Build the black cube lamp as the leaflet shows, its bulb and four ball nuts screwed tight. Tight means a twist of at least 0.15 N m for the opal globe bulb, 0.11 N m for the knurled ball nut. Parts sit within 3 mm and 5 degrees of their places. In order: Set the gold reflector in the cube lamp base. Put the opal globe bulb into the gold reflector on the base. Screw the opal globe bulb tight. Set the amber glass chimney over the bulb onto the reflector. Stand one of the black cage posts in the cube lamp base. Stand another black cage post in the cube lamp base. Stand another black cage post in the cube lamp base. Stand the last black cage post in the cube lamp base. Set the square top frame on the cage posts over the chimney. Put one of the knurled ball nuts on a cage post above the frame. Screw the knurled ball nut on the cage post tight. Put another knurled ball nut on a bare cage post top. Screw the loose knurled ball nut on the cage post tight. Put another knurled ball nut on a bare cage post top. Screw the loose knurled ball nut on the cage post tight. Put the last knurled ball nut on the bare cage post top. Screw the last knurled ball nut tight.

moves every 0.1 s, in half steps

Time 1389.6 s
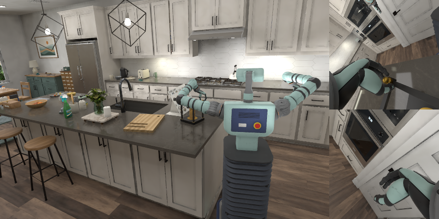C517 R782630697500600500596500471027t513519605i520559606m506558605e763587629 L584642747500600500403500478020t515477604i521444605m504445604e528618683

L498498496500460500500t499501500
L500496496500446500500t498498500i499501500m501500501
L500496496502440500500t498496500i499503500m501502501
L500498498502442500500m501503501
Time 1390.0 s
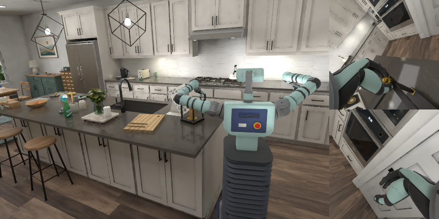C517 R782630697500600500596500471027t513519605i520559606m506558605e763587629 L584642747500600500419500441017t513475604i520446605m505445605e524614677

L500498498500458500500t499496500i500503500m501504500
L500496498500476498500t500501500i500503500m500504500
Lt500497499i500499500m500501499
L500498498500500500500t502488496i499503499m499505498
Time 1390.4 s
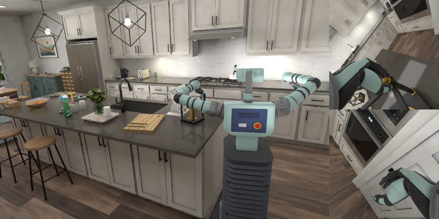C517 R782630697500600500596500471027t513519605i520559606m506558605e763587629 L584642747500600500429500429015t512475604i520447605m505447605e523612674

L500496498500512500500t503479492i499507497m499508496
L500496498500526500500t503478492i499509497m500509496
L500496498500530500500
L502496498500530500500t501480492i498509497
